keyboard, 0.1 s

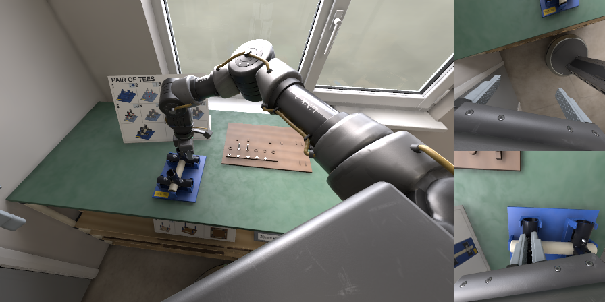R -149 577 450, 0 100 0, 15 0 -99, 10. L -420 320 135, 0 100 0, 82 0 -57, 110. Base. Camera 654, 0 77 63, 100 0 0

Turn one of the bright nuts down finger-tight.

R> s1 e13 x2
